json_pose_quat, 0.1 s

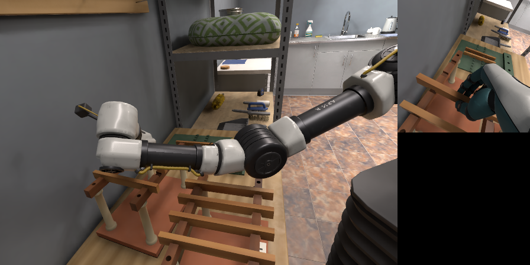R 605 -454 237, 30 -22 -93, -61 -80 -1, 9, tips 15 34 124, 21 58 125, 4 57 125, -13 55 122, -27 54 110. Base. Camera 559 104 583, -25 -84 -47, -94 33 -9
{"arm": {"position": [0.605, -0.454, 0.237], "rotation": [0.058, 0.930, -0.314, 0.182], "gripper": 0.009, "thumb": [0.015, 0.034, 0.124], "index": [0.021, 0.058, 0.125], "middle": [0.004, 0.057, 0.125], "ring": [-0.013, 0.055, 0.122], "little": [-0.027, 0.054, 0.110]}, "base": [0.000, 0.000, 0.000]}

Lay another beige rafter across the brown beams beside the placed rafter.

{"arm": {"position": [0.604, -0.454, 0.237], "gripper": 0.000, "thumb": [0.013, 0.041, 0.122], "index": [0.021, 0.054, 0.124], "middle": [0.005, 0.057, 0.125], "ring": [-0.013, 0.053, 0.122]}}
